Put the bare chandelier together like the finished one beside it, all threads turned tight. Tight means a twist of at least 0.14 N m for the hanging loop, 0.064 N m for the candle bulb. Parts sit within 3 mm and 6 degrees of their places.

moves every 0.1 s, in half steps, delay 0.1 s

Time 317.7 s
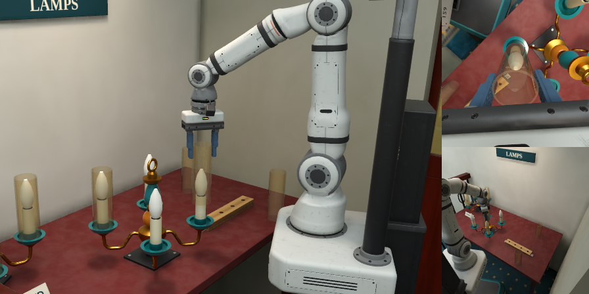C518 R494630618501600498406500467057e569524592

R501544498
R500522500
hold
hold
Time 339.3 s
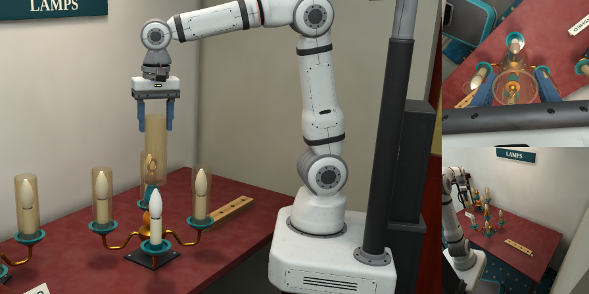C518 R466599577500600500406500467057e558525588

hold
hold
R502512501
R503530503
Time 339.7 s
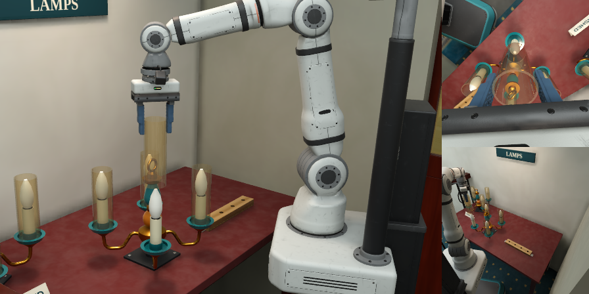C518 R466600577500600500406500467057e557525588

R503546503
R502554501
R500566500
R500574500
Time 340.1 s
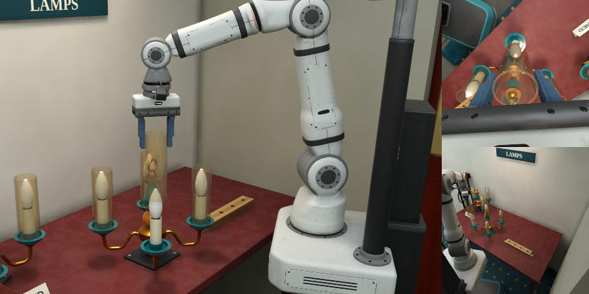C518 R466611578500600500406500467057e556525588

R502580501
R502580501
R500578500
R500574500
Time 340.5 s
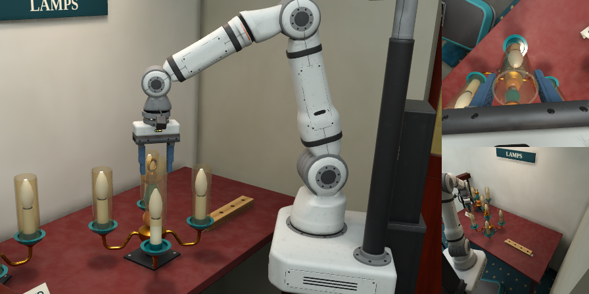C518 R466628578500600500406500467057e550527587

R503560499
R503542499
R500520500
R500506500
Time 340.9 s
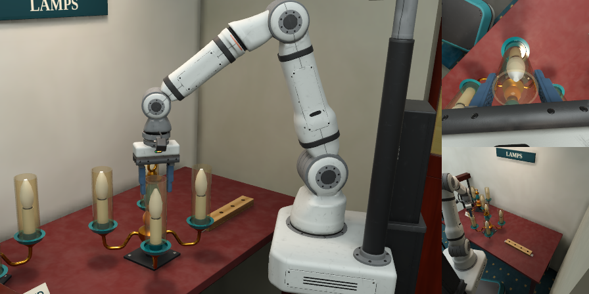C518 R466640578500600500406500467057e543529586

hold
hold
R500504500
R502512501
R503520499
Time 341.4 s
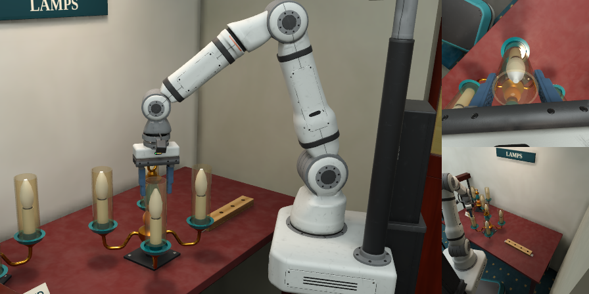C518 R466641578500600500406500467057e542529586

R501520498
R500512500
hold
hold
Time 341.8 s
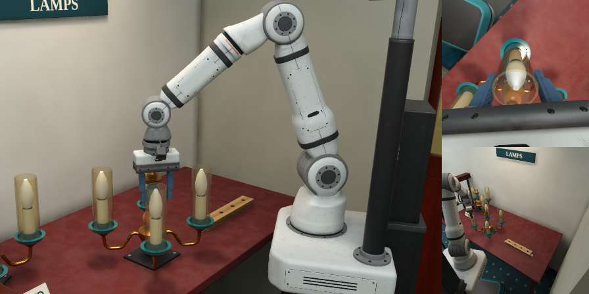C518 R466645577500600500406500467058e540530586

R500502500501500498514
hold
hold
hold
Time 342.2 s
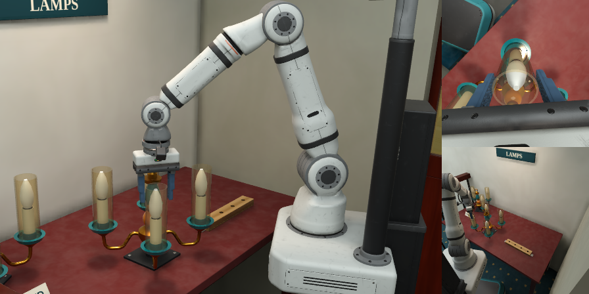C518 R467645578500600500406500467067e540530586

R500486500
R500462500
R502444501
R506436500
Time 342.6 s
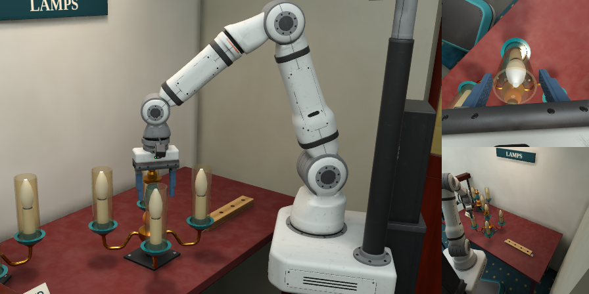C518 R466642578500600500406500467071e542529586

R519434501
R542432502
R565432504500500500538
R580432505
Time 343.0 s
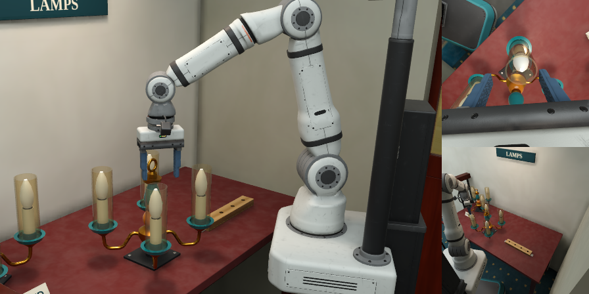C518 R471628578500600500406500467071e553526587

R586438506
R586446506
R575464506
R554488504
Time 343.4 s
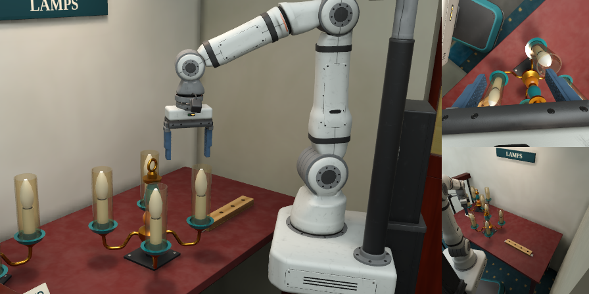C518 R491613579500600500406500467100e580524590

R530502501
R511502500
hold
hold
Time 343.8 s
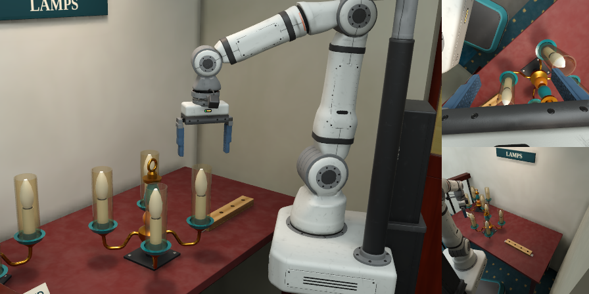C518 R497613580500600500406500467109e584524591

hold
hold
hold
hold
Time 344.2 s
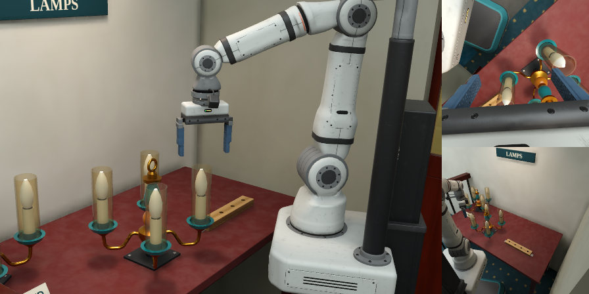C518 R496613580500600500406500467109e584524591

hold
hold
hold
hold
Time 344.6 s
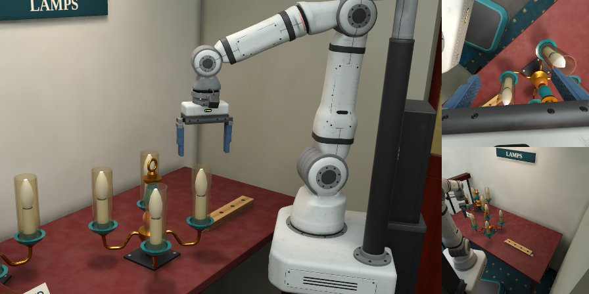C518 R496613580500600500406500467109e584524591

done
